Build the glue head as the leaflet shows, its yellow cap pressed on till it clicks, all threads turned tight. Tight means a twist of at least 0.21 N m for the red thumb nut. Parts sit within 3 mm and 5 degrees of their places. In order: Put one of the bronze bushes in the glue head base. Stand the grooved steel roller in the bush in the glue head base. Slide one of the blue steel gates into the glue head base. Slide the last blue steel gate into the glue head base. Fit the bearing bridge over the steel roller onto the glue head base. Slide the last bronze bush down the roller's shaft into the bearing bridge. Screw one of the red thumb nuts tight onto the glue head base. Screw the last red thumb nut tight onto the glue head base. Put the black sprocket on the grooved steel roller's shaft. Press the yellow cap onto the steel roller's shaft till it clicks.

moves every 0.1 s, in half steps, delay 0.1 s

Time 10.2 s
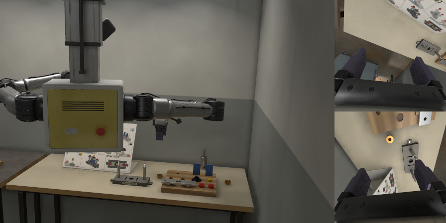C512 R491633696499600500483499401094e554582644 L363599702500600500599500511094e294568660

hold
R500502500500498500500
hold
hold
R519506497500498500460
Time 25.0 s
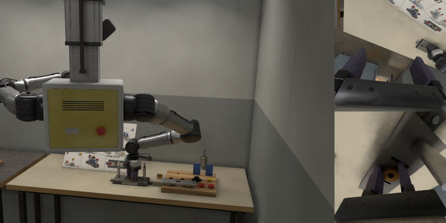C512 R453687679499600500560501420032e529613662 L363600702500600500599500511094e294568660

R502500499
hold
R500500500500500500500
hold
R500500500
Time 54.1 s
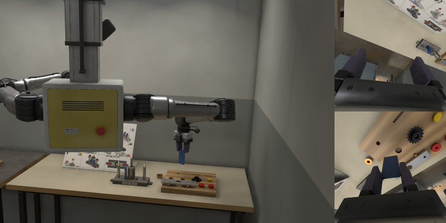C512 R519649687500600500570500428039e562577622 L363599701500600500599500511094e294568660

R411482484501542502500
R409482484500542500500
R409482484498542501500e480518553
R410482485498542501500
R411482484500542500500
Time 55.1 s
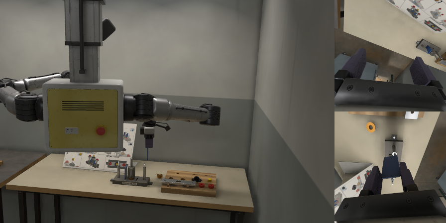C512 R473640679501600500504500400039e550589648 L363599701500600500599500511094e294568660

R438550489499528503500
R467590492500516500500e471548517
R488610495500508500500e482546500
R497606499500502500500
R502582499
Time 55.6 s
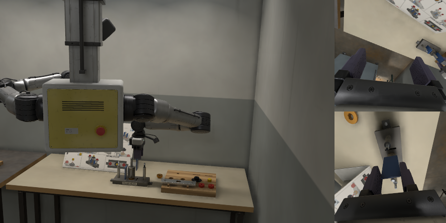C512 R461658677500600500486500401039e540601658 L363599701500600500599500511094e294568660

R500554500
R501524502
hold
hold
hold
hold
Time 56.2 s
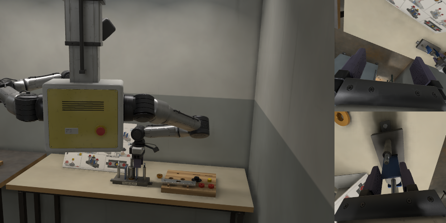C512 R462668677500600500486500401039e539606656 L363599701500600500599500511094e294568660

R500504500500502500500
R499508498
R499510498500502500500
R500508500
hold
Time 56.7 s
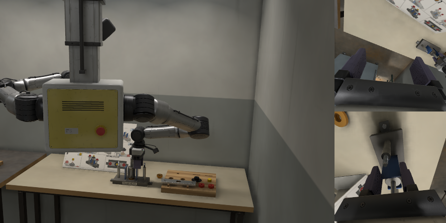C512 R461669677500600500485500401039e539607656 L363599701500600500599500511094e294568660

hold
hold
R500506500
R500512500
R500516500
R500516500
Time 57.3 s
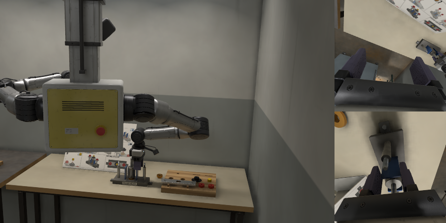C512 R462671677500600500485500401039e539607656 L363599701500600500599500511094e294568660

hold
hold
hold
R500500500500500500511
hold
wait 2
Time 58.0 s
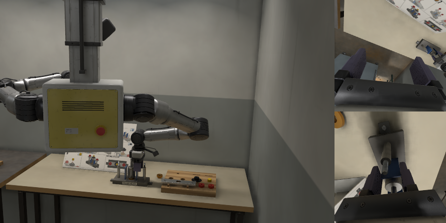C512 R462673677500600500485500401042e538608656 L363599701500600500599500511094e294568660

hold
hold
hold
hold
hold
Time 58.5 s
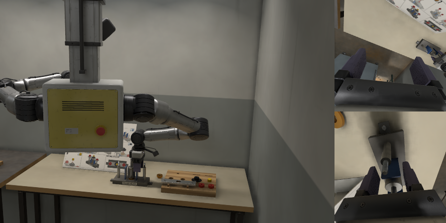C512 R462673677500600500485500401050e538608656 L363599702500600500599500511094e294568660

hold
hold
hold
R502478499
R505454497
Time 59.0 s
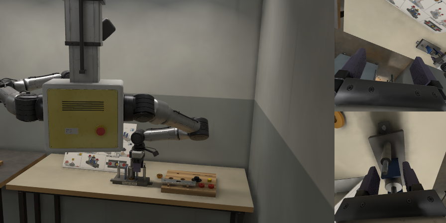C512 R462673677500600500485500401050e538608656 L363599701500600500599500511094e294568660

R525430492
R548426485500500500506
R578454472
R596492465
R605524460
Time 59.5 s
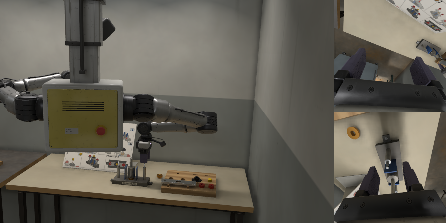C512 R473659673500600500485500401050e547598649 L363599702500600500599500511094e294568659

R606536462
R604540463
R604540463
R604540463
R601538465
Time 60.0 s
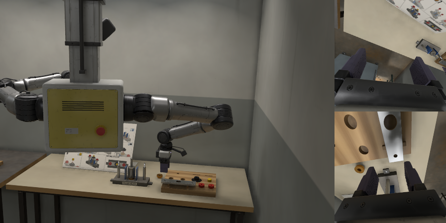C512 R497667664500600500485500401056e561585626 L363599701500600500599500511094e294568659

R582532472
R559522479
R529512490
R510504497
hold
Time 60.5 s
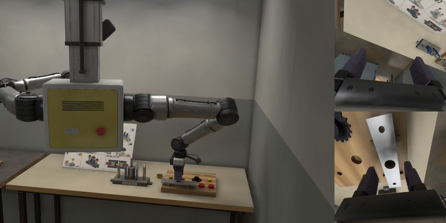C512 R516674657500600500485500401056e564577615 L363599701500600500599500511094e294568660

hold
R500510500
R498522501
R498530501
R500530500
R500526500
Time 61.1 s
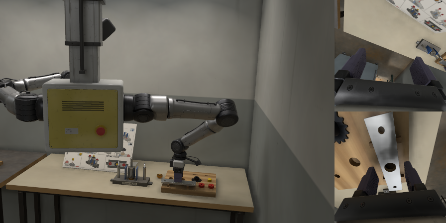C512 R516677657500600500485500401056e563579617 L363599701500600500599500511094e294568660

R500520500
R500512500
hold
hold
R500500500500500500460
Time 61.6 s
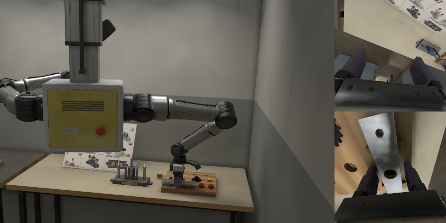C512 R516682657500600500485500401056e563582619 L363599702500600500599500511094e294568660

R500500500500500500460
R500500500500500500460
R500500500500500500460
R500500500500500500460
R500500500500500500490
R500500500500500500490
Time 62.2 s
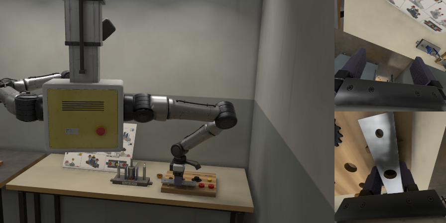C512 R516682657500600500485500401040e563582619 L363599701500600500599500511094e294568660

R500500500500500500490
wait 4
R500480500
R498458501
R487432505
R470416511
R443420520
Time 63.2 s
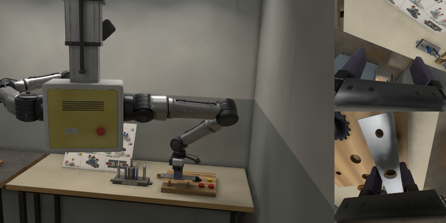C512 R515675657500600500485500401040e564578616 L363599701500600500599500511094e294568660

R421436526
R407452529
R402458532e476550573
R403462534e469546585
R403460534e460548590
